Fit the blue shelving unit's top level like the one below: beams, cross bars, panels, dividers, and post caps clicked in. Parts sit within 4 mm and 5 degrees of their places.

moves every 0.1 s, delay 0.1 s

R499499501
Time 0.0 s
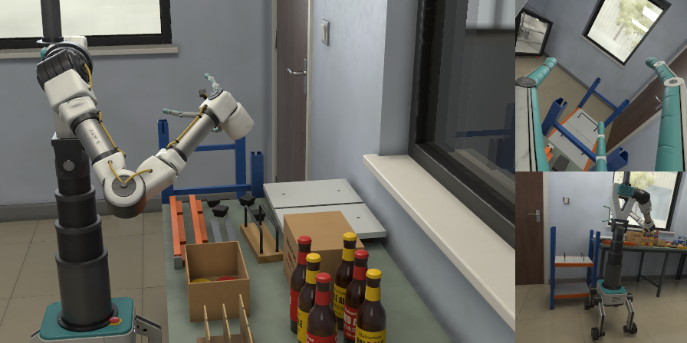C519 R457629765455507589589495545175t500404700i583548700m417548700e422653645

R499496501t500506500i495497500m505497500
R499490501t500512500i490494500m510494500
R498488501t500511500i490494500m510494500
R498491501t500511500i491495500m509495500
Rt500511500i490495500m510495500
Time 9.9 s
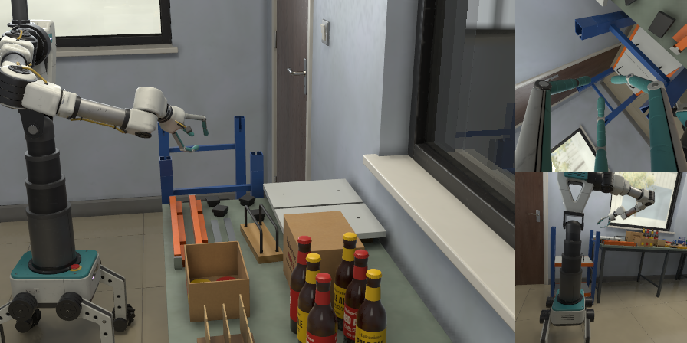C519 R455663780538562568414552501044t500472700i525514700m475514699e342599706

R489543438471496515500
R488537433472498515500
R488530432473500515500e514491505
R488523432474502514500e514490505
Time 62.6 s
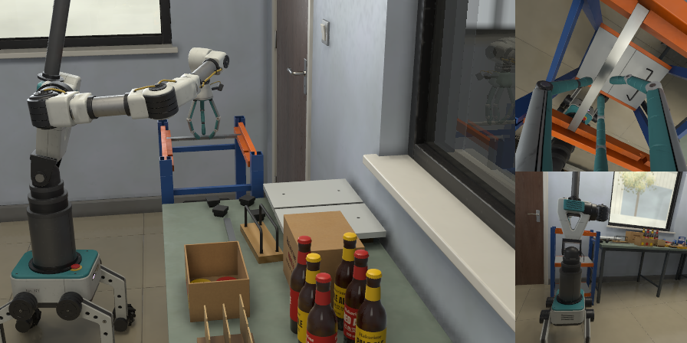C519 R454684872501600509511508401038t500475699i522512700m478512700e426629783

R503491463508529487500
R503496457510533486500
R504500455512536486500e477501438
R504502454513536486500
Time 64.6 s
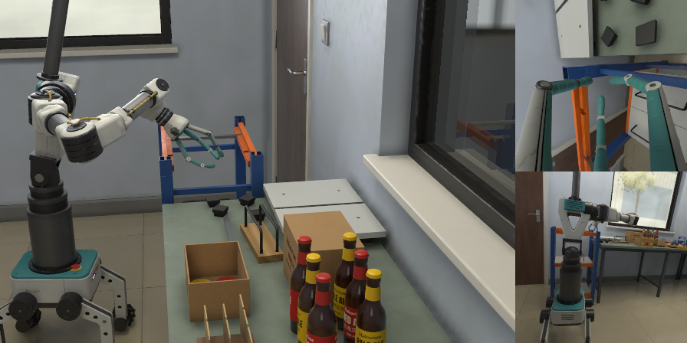C519 R470682793576565498443568547038t500475699i522512700m478512700e379642714

R511500448524533500500e476500488
R511500448524533501500e479499490
R511499448525533503500
R511499449525533504500
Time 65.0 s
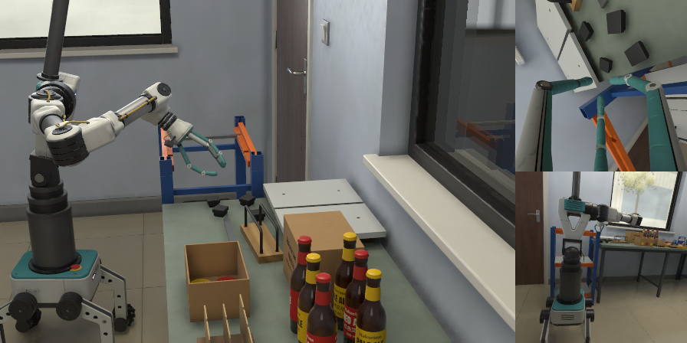C519 R473683774573567488469549581038t500475699i522512700m478512700e371642710

R512498449524533505500
R512499451524533506500
R511498451523533507500
R511499451523533508500
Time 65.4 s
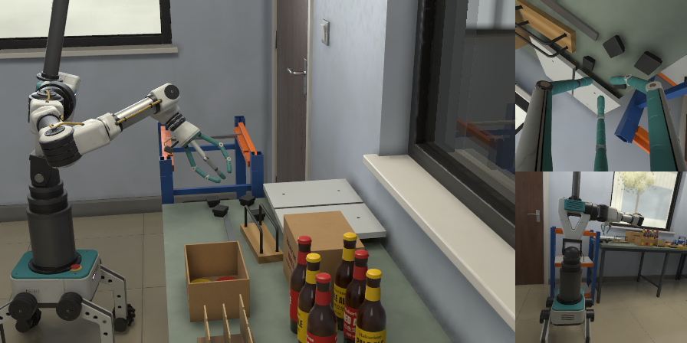C519 R477683756564575482502522598038t500475699i522512700m478512700e367642709

R512498452522533508500
R512498453522533509500
R512498453521533509500e516497507
R511498453520534510500
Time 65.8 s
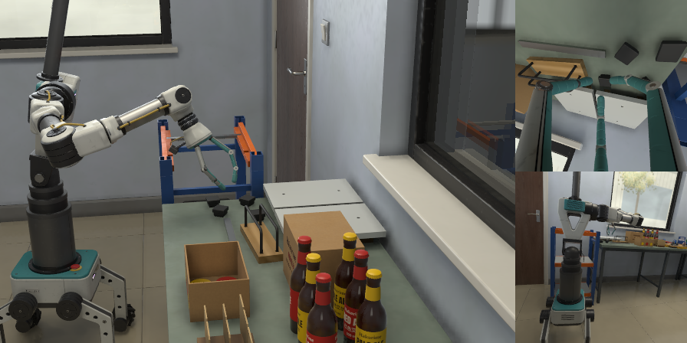C519 R480684740549585482538498592038t500475699i522512700m478512700e369642710

R511498453519534511500
R511500454518535511500
R512503454517535512500
R512507453516535512500
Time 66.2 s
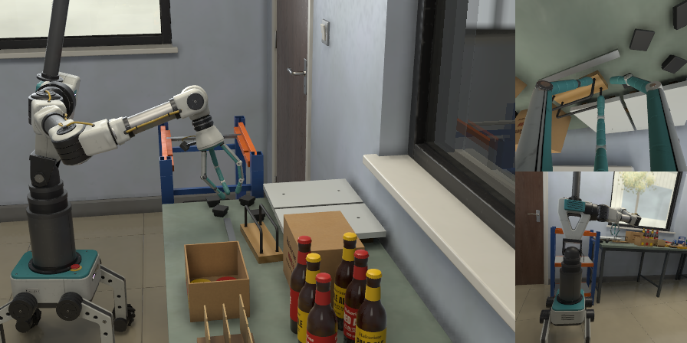C519 R483685724531594488572485568038t500475699i522512700m478512700e377641713

R511512455514534512500
R509519459512531512500
R506524468509525510500
R504527477506519507500
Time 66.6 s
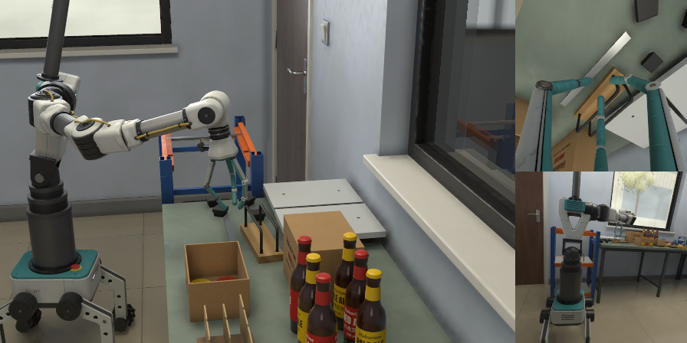C519 R486689709514599497594488532038t500475699i522512700m478512700e389639721

R501525487
R500520494500506501500
R498511499
hold
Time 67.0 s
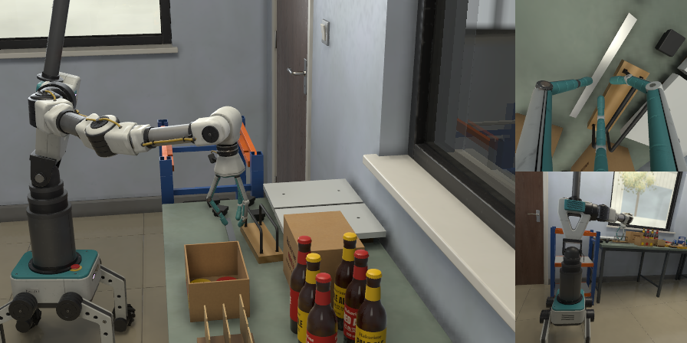C519 R487698703507600501599493515038t500475699i522512700m478512700e395640726

hold
hold
R498506501
R497515501
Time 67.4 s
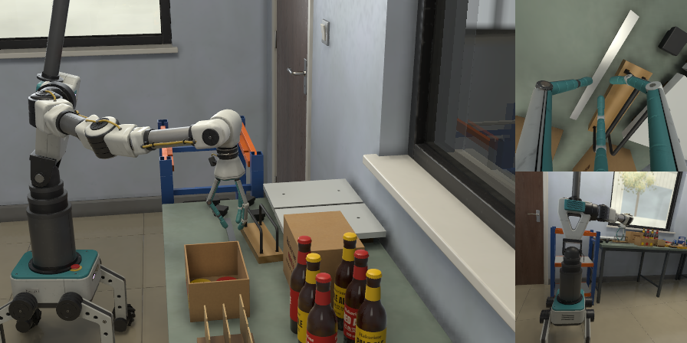C519 R487700703507600501599493514038t500475699i522512700m478512700e395641726

R497524500
R497527500
R498522501
R498514502
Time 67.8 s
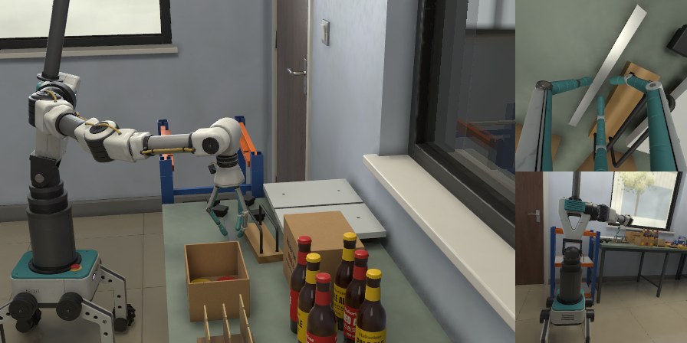C519 R486706702507600501599493514038t500475699i522512700m478512700e394644725

R498506502
hold
hold
Rt500501501i497499500m503499500
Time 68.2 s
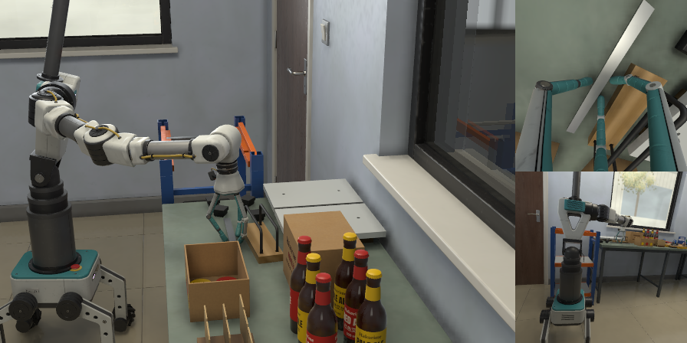C519 R486710702507600501599493514037t500476699i522512700m478512700e394646725

Rt500503501i495498500m504498500
Rt500503501m504498500
Rt500504499i495497498m505497498
Rt500513496i484490494m516491494
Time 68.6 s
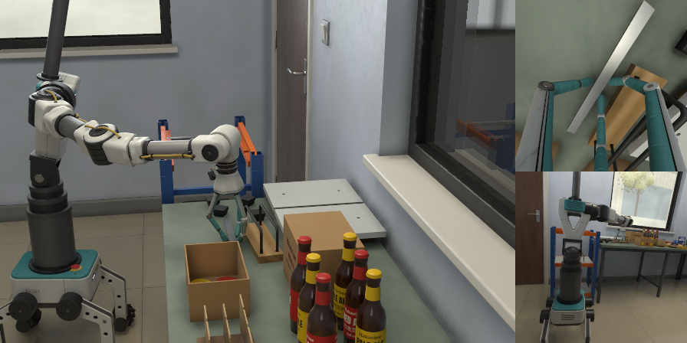C519 R486710702507600501599493514031t500478700i518511700m481511700e394646725

Rt500514496i483490494m517490494
Rt500518494i481487492m519488492
Rt500530488i475481486m524481487
Rt500536485i473477483m526477484
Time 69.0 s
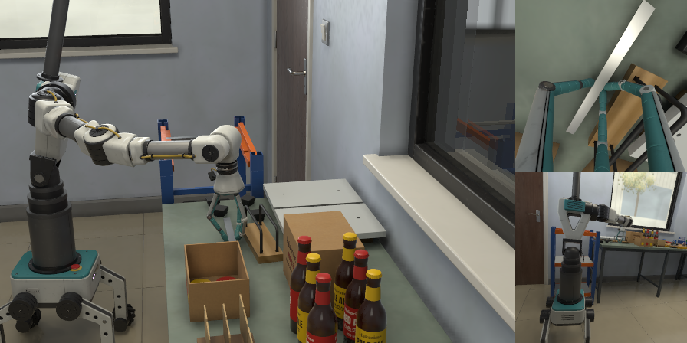C519 R486710702507600501599493514013t500480698i506508696m495508696e394646725

Rt500541481i468473477m532473478
Rt500541481i467471477m533471477
Rm532471477
Rt500540482i463473475m536473475
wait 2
R499494501
R499488502
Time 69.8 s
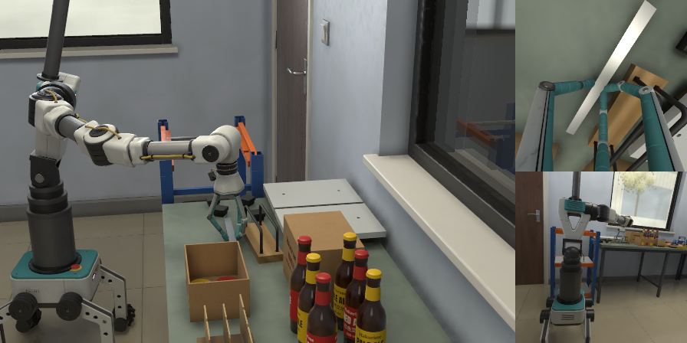C519 R486711702507600501599493514011t500482697i503508695m496508695e394646725

R498476503500499500500
R497465506500498500500
R496455514500495500500
R494451524500492500500
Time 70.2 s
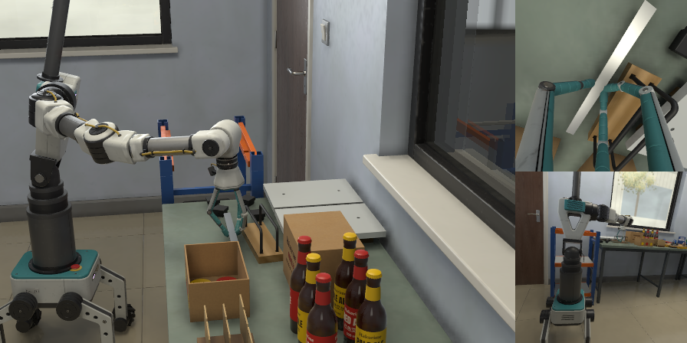C519 R486705703507600501599493515011t500482697i503508695m496508695e394644725

R491453538500487501500
R488458548499483502500
R487465557499479502500
R486471562499477502500
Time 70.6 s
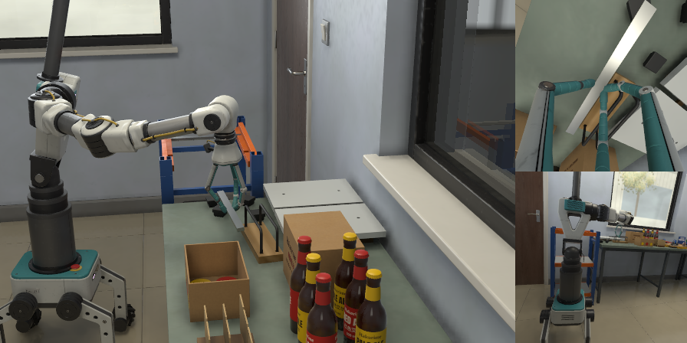C519 R484690713506600501596494527011t500482697i503508695m496508695e393639724

R485476565500476502500
R485480567500475502500
R485483568499475502500e508497507
R485484569499475502500e509490508
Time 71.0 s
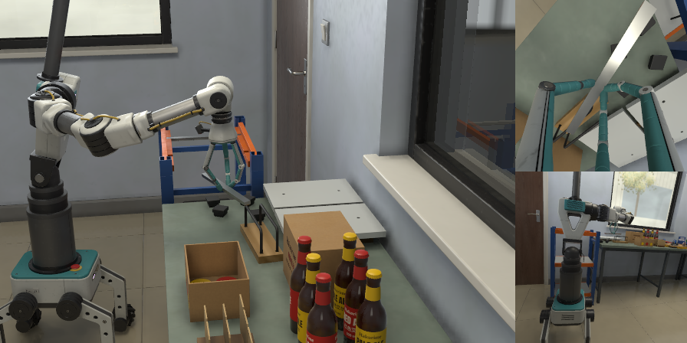C519 R480682734504600501585496552011t500482697i503508695m496508695e392638724

R484484568499475502500e510482509
R484484568499475502500e509477510
R485485568499475502500e511475513
R484485568499475502500i464472475e512476515
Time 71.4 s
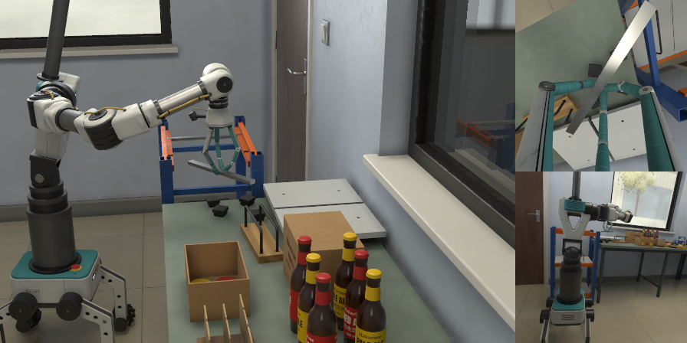C519 R475677757502600500566499575011t500482697i503508695m496508695e395633726

R484486569499475501500e514475518
R484489569499475501500e517481521
R484491569498475501500e518482524
R484494569498475501500e520484527
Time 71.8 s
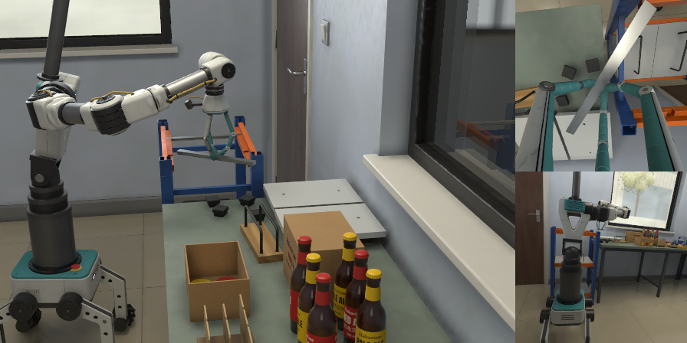C519 R470673779500600498542501591011t500482697i503508695m496508695e400624732

R485497569498475501500e521486530
R484500569499475501500
R485503568499476500500
R485506563499477500500
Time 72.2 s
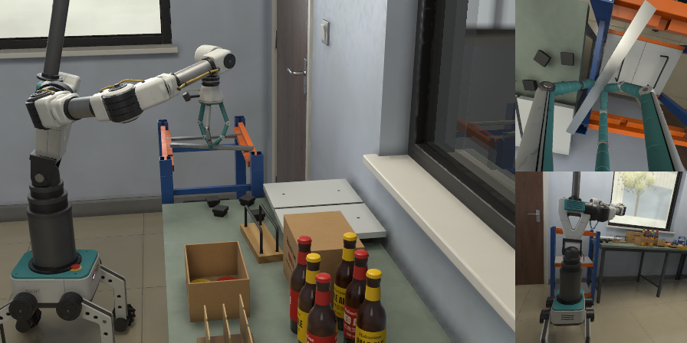C519 R466672802500600496514504599011t500482697i503508695m496508695e407619742

R487508553499481500500
R490509540499485500500
R494509525499491500500
R496507513500495500500
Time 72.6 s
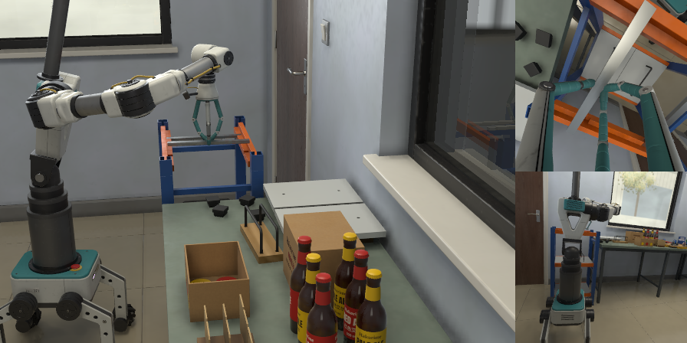C519 R462675821501600494490506599011t500482697i503508695m496508695e414619752

R498504505
R498501502
hold
hold
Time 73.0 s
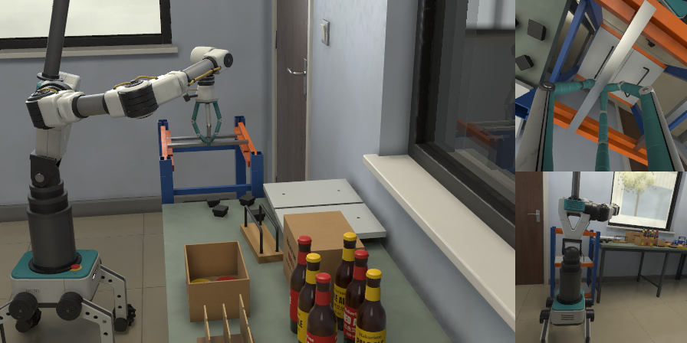C519 R461677824501600494485506599011t500482697i503508695m496508695e415620754

hold
R498502500
R498506500501500500500
R498507500i465471475
R499506501
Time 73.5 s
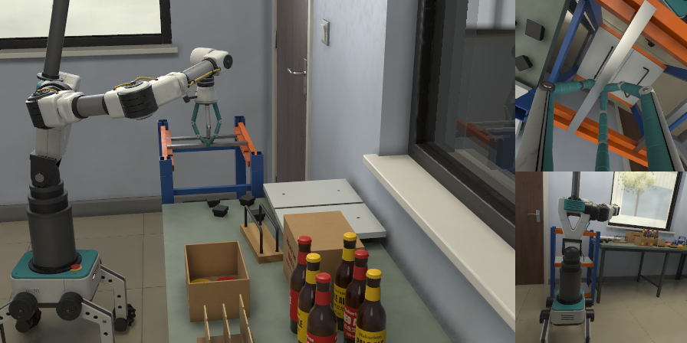C519 R461679824501600495485506599011t500482697i503508695m496508695e415621753

R500503502
R501502502
R502501501
R501501500
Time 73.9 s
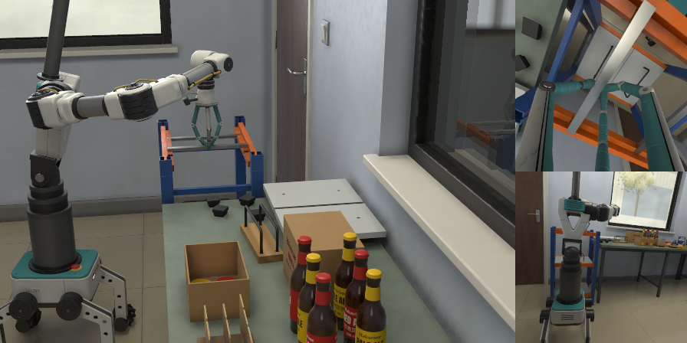C519 R461681824501600495485505599011t500482697i503508695m496508695e415622753

R499501500
R497501501
R497503501
R498505501
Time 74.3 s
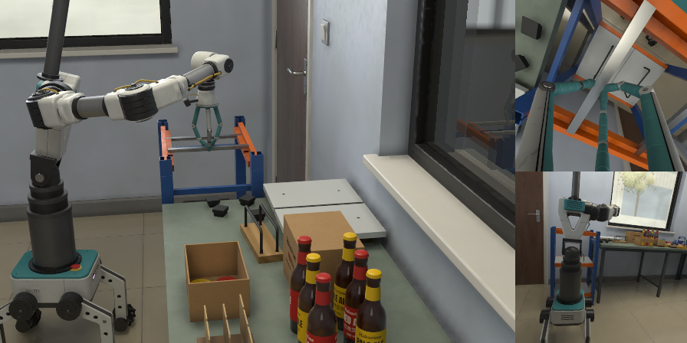C519 R461681824501600495485505599011t500482697i503508695m496508695e415622753

R499509501
R499512501
R499513501
R499511501
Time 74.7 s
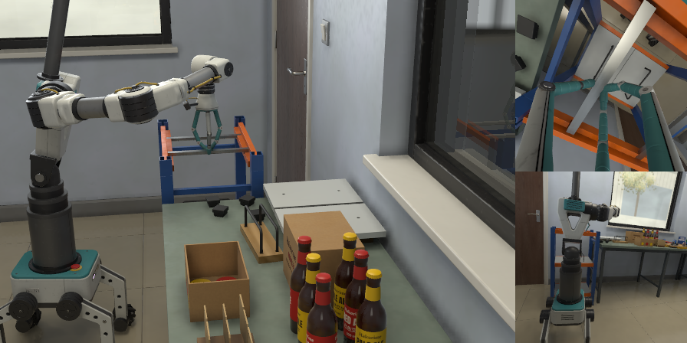C519 R461685824501600495485505599011t500482697i503508695m496508695e415624752

R499507501
hold
hold
Rt500531488i472478483m528479483
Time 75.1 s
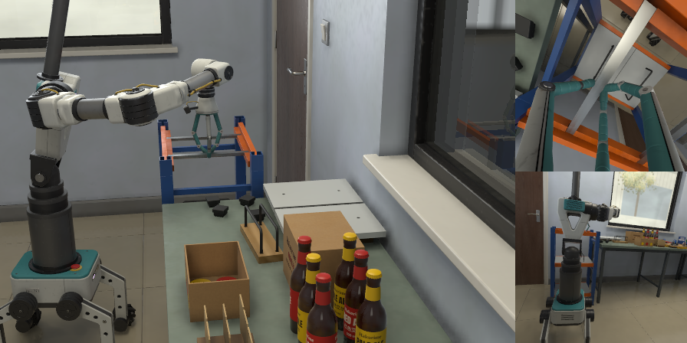C519 R461687824501600495485505599011t500482697i503508695m496508695e415625752

Rt500511497i490492496m510493496
Rt500499500i501500500m500500501
Rt500499500i501500500m499500500
Rt500499500i501500500m499500500
Rt500499499i501500499m498500499
hold
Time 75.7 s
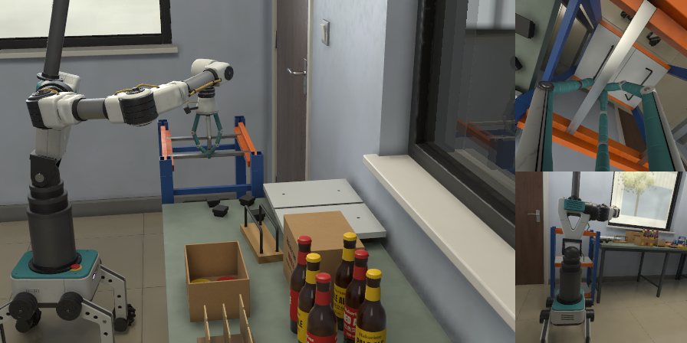C519 R461688824501600495485505599017t500478698i506510696m494510696e415626752

Ri501500500m499500500
R499498501
R499493501
R499486501
R499473501
R499461501
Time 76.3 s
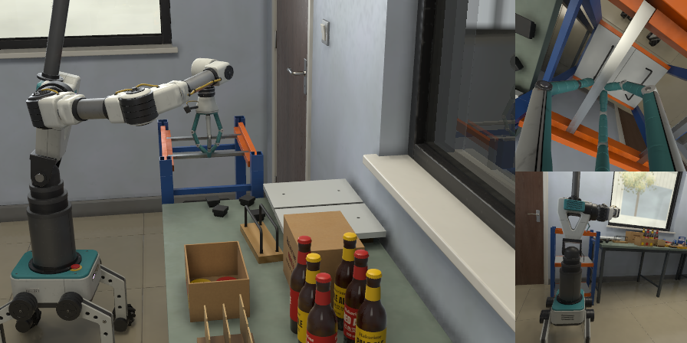C519 R461686824501600495485505599018t500478697i507510696m493510696e415625752

R499452501t500499502i507502502m493502502
R499449501i510502503m490502503e496470506
R499456501i510502503m490501503e494466506
R499466501
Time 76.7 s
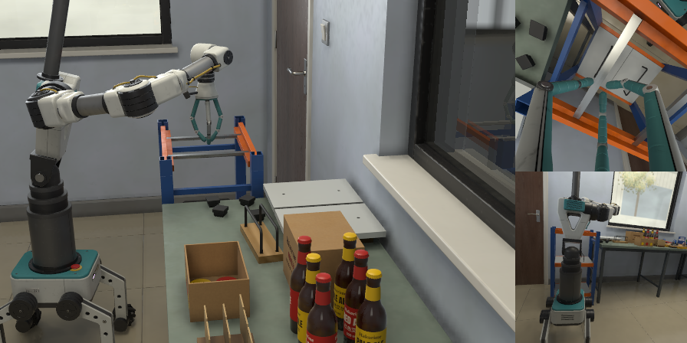C519 R461673824501600495485505599026t500477699i513511698m487511698e414618754

R499480501i503500501m497500501
R499490501
hold
Ri501500500m499500500
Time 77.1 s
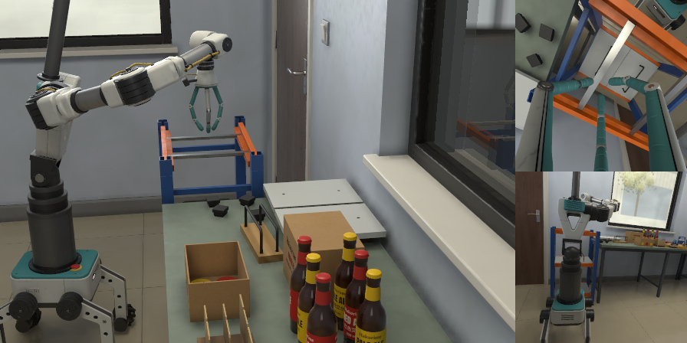C519 R461664824501600495485505599032t500477699i519512700m481511699e413611755

hold
hold
B504499502
B516498509
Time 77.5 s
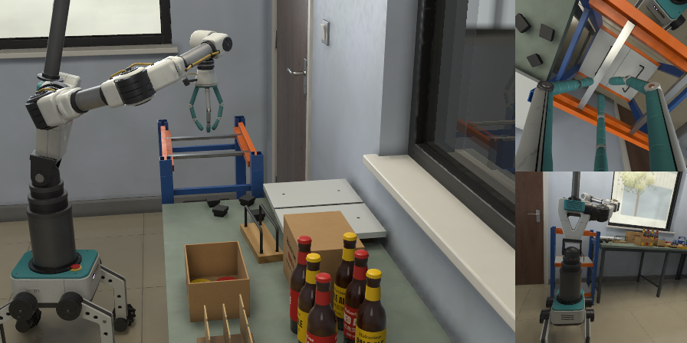C519 R461664824501600495485505599033t500477699i520512700m480511700e413611755

B532496519
B546494526
B552493530
B551494529
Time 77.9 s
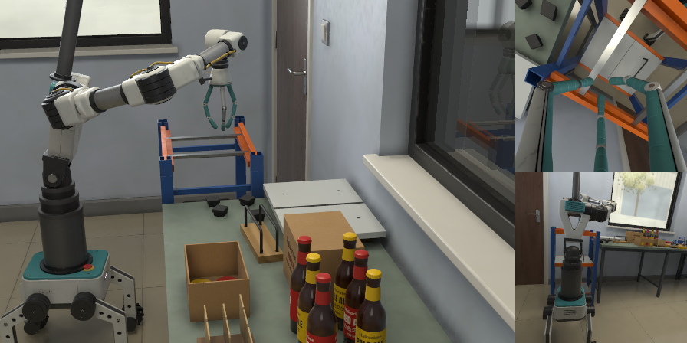C519 R476664831501600495480505598033t500477699i520512700m480511700e428611759

B542495524
B527497515
hold
hold
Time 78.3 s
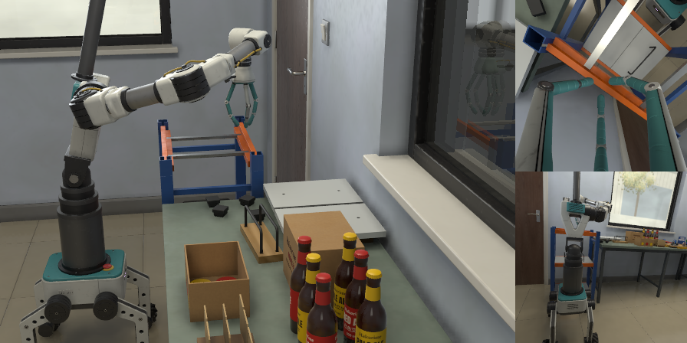C519 R493664839501600495474505596034t500477699i520512700m480511700e451611765

hold
hold
hold
hold
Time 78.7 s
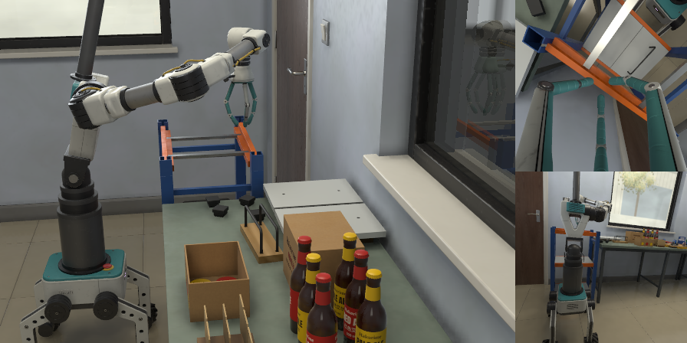C519 R492664839502600495474505596034t500477699i520512700m480511700e451611765

hold
hold
R504502497497500499500t500498501i502501500m498501500e499495502
R510505492493501498500t500492501i507504500m493504500e499488508
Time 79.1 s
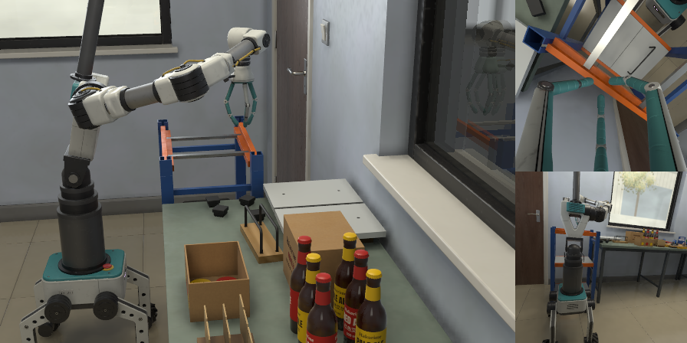C519 R492664839502600495474505596034t500477699i520512700m480511700e451611765

R521511484487502496500t500489500i509505500m491506500e501487515
R530517478481502495500e503486524
R540523471475503494500e505486534
R545526466472503493500e508490541
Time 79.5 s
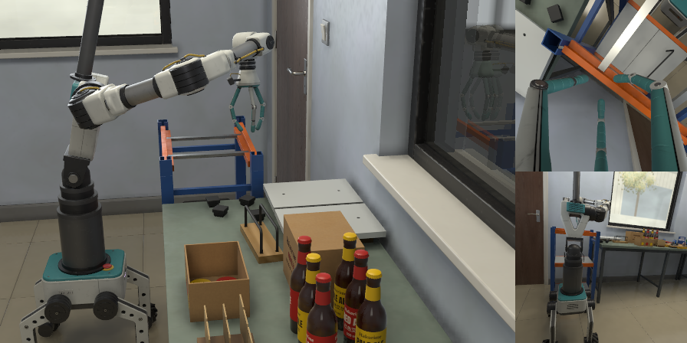C519 R499668832505598480477521595055t500466699i529517700m471517700e451607769

R548528464470504492500
R549529463470503492500
R549530463469503493500
R550530462469503493500
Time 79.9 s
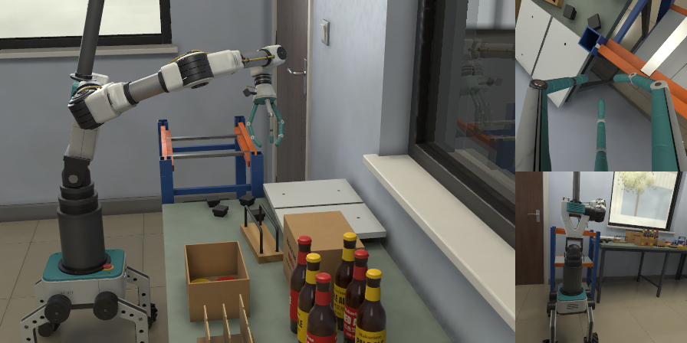C519 R516677818510585448483553583056t500465699i529517700m471517700e454605783

R550531462470503494500
R549530462473503494500
R543529465478502495500
R536526470484501496500
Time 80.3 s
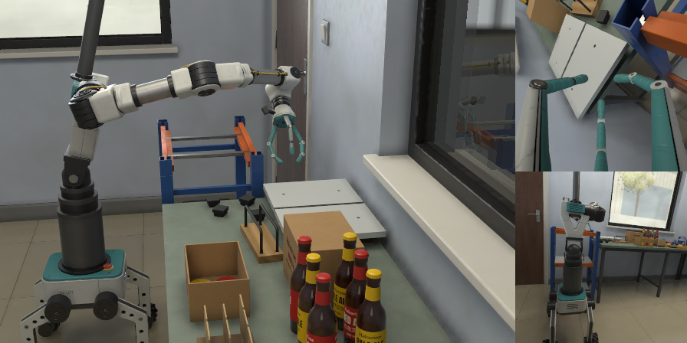C519 R533686803511562423490578562056t500465699i529517700m471517700e459615800

R525520479
R515514487
R506507494498499499500
hold
